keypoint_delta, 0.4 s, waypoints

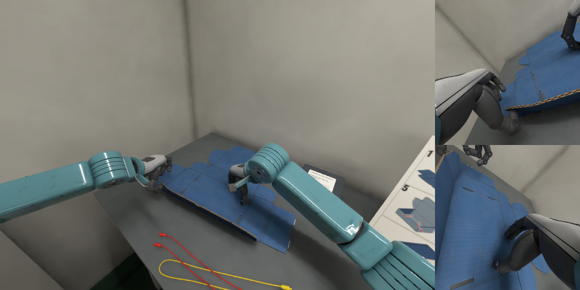R 66 426 404, 0 100 1, -30 -1 95, 62, tips 15 8 124, 21 85 125, 4 85 125. L -173 406 444, 17 96 24, -21 27 -94, 32, tips 16 -14 108, 16 -79 109, 6 -43 74. Base. Head 8 31. Camera 1243, 0 52 86, 100 0 0

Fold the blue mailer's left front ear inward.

R502522499502499493499500502t501500500i500500500m500502502 L545493528497500500480506494t500499500i500500500m500500500 B500500500
